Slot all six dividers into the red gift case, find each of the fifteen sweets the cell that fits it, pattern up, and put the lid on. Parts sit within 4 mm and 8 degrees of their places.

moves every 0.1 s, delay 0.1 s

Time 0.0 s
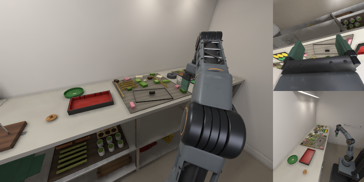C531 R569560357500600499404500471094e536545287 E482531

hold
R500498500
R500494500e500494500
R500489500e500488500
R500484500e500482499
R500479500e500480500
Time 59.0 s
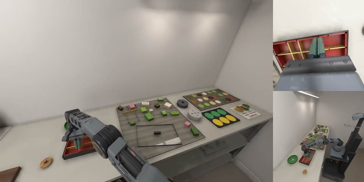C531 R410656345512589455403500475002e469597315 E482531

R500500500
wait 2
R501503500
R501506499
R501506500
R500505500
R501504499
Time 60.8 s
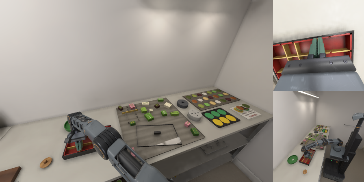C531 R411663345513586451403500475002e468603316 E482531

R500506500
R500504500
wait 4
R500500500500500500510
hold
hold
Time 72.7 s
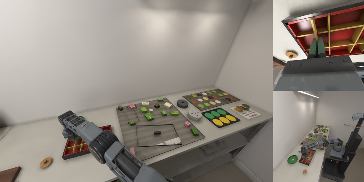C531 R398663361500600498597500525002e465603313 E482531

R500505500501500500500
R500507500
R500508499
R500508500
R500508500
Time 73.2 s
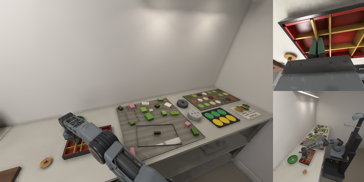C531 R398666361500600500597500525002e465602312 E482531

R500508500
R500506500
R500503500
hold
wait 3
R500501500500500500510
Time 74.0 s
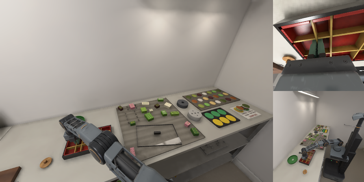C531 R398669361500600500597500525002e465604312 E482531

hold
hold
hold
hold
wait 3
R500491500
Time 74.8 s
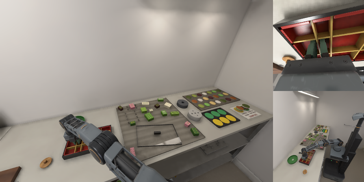C531 R398669361500600500597500525012e465604312 E482531

R502482500
R509474498
R520474496500500500504
R534480493500501500500
R546490491
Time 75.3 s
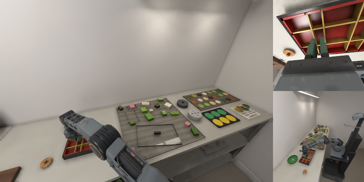C531 R403659360500600500597500525012e468593311 E482531

R555496489500501500508
R561497487
R565497485500501499504
R567497485
R567498486499502499503
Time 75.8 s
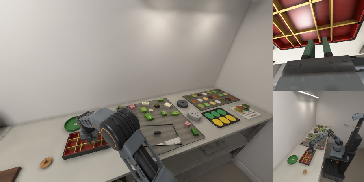C531 R432657353499600500597501523025e486566304 E482531

R567498486
R567497486500501499504
R567497486500501499500
R566497486500501499504
R566497486500501499500
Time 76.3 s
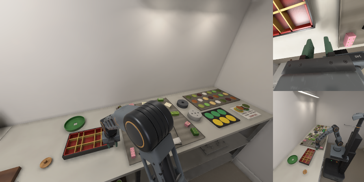C531 R467655345499600500598501521036e505551295 E482531

R561498487500501499500
R554500489
R540503492499501499500
R525507495
R512508498500500499503
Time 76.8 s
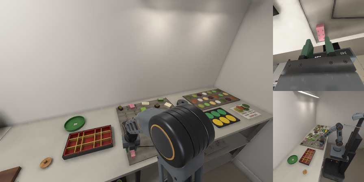C531 R493655338499600500598501519036e519545284 E482531

R505505500500500499500
hold
hold
hold
hold
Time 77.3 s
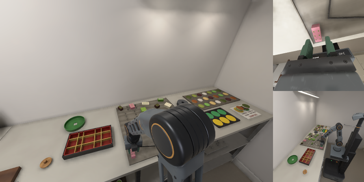C531 R495656338500600500598500519039e520545285 E482531

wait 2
R499506501
R498513503
R497517504
R497518503500500500497
R498515501
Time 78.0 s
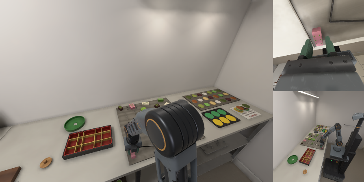C531 R494662339500600500598500519039e518546289 E482531

R500511500
R501506500500500500497
hold
R500500500500500500497
hold
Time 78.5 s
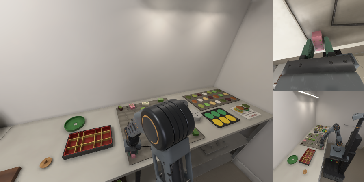C531 R494666339500600500598500519030e516548293 E482531

R500500500500500500497
hold
R500500500500500500497
hold
R500499500500500500497
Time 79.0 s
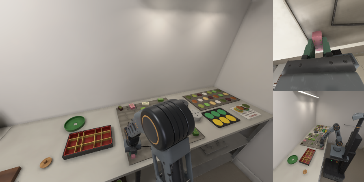C531 R494666339500600500598500519024e516548293 E482531

R500498500
R500492500
R499483500
R493474502
R484471503
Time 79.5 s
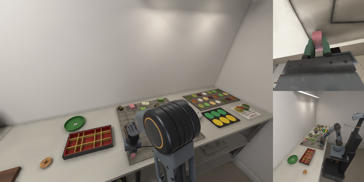C531 R493661339500600500598500519024e517547290 E482531

R466480507500499500500
R449491511
R438498513500499500500
R435499513500499501500
R435500513500499501500
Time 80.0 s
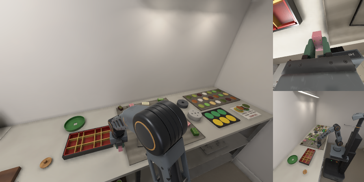C531 R471654344501600500598499520024e511548291 E482531

R435500514500499501500
R435500513
R435500513500499501500
R435501513500498501500
R435501514
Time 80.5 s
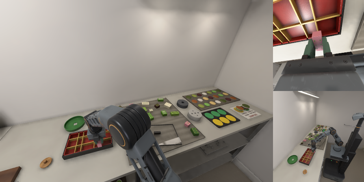C531 R438654352500600500598500522024e493559301 E482531

R436500514501499500500
R438500513501499500500
R446502512
R456505510500499501500
R472509507
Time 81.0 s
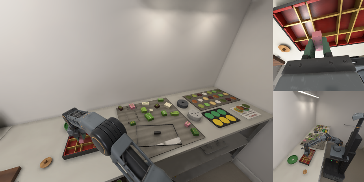C531 R408654359501600501597499524024e474580308 E482531

R485512504
R495508502
hold
R500500500
hold
hold
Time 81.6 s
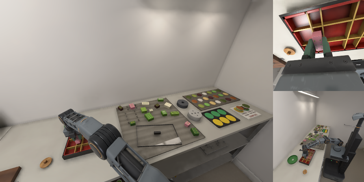C531 R402658360500600501597500525024e469591311 E482531

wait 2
R500503501501499500500
R500507501
R500510500
R500510500
R500510500
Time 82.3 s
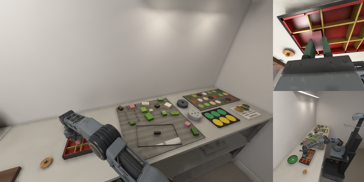C531 R402661361500600502597500525024e469592311 E482531

R500511500
R501511500
R501509500
R500505501
hold
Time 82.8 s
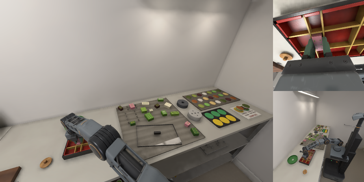C531 R402666361500600502597500525024e468594311 E482531

hold
hold
R500500500501500501506
hold
R500501500500500500500
R500501500
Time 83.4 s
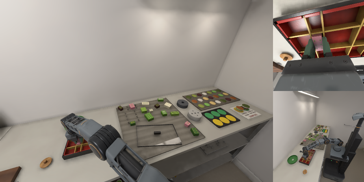C531 R402666361499600502597500525024e468593311 E482531

hold
hold
hold
hold
R501493500
R504485501500501500500
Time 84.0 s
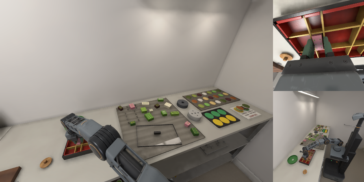C531 R402666361500600502597500525030e468594311 E482531

R516480508500507500500
R531484515500515500506
R545489522500527500500
R554494525500536500509
R558497527499540500500
